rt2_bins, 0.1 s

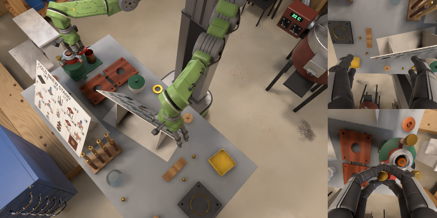R 515 -334 204, 0 0 -100, 20 -98 0, 0, tips 19 -3 145, 18 6 145, -18 4 146, -18 -5 146. L 503 332 313, 0 0 -100, 0 -100 0, 126, tips 18 74 147, 18 -74 147, -18 -74 147, -18 74 147. Base. Camera 762 532 1188, -31 -29 -90, -72 70 3

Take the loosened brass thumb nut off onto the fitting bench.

0 128 128 128 128 128 128 255 128 129 126 128 127 126 128 127 126 128 129 126 128 128 128 128 128 128 0 128 128 128 128 128 128 128 128 128 128 128 128 128 128 128
